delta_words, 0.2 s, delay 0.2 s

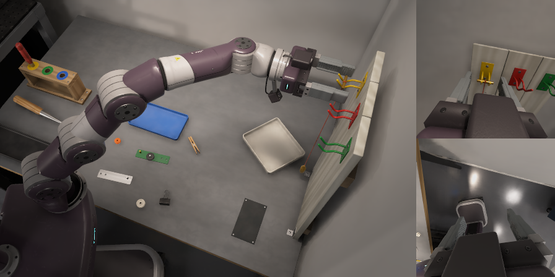R -71 860 -99, 0 100 0, 2 0 -100, 94. L 260 580 453, 93 0 -37, -37 1 -93, 62. Base. Camera 1081, -3 87 49, 100 4 0

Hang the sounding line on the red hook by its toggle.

R right 0 L left 1 up 1 close 34
